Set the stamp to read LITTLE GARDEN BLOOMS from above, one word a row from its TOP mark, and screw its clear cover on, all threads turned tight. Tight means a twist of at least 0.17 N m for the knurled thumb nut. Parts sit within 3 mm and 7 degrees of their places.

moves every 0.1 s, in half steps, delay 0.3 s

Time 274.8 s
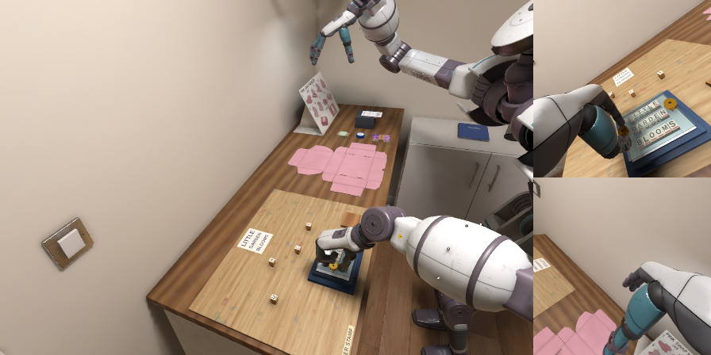C534 R559569555499600500402499518119t521486652i530630654m506630655e646587616 L535680394500600501591500458010t523463653i524422654m509445588e624602291

Lt496490498i504509497
Lt495489498i506510497
Lt494488498i506511497
Lt494487498i505512498
Lt496486499i504512498
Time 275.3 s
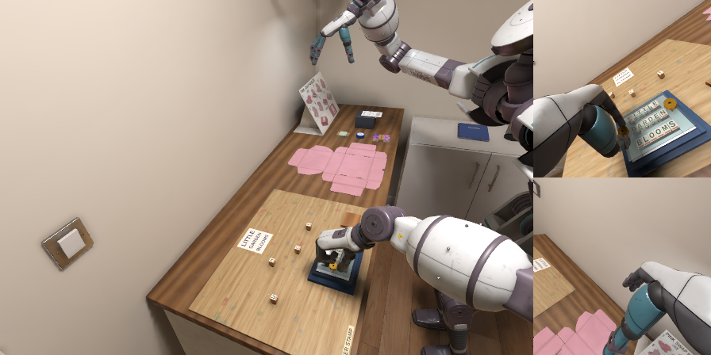C534 R559569555499600500402499518119t521486652i530630654m506630655e646587616 L535680394500600501591500458008t520462653i526423655m509445588e624602291

Lt497486499i502512498
Lt495495500i503503500
Lt495498499i504500500
Lt495500499i505498499
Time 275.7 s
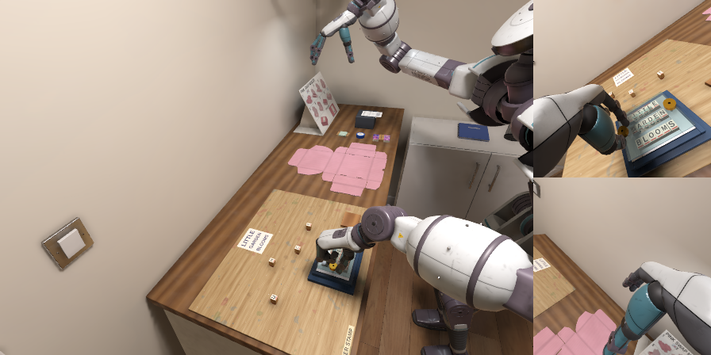C534 R559569555499600500402499518119t521486652i530630654m506630655e646587616 L535680394500600501591500458001t510458653i536428655m509445588e624602291

Lt499503499i502496499
Lt505507500i495492500
Lt514510500i487490500
Lt517509500i483492500
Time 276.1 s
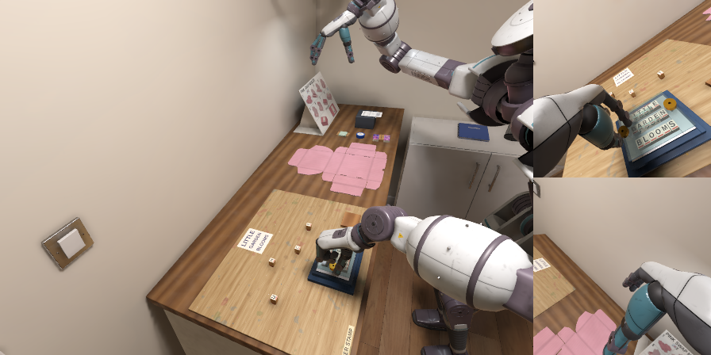C534 R559569555499600500402499518119t521486652i530630654m506630655e646587616 L535680394500600501591500458000t504456653i541429654m509445588e624602291

Lt514504500i488497500
Lt508497499i495504500
Lt503491499i500510499
Lt501488498i501512498
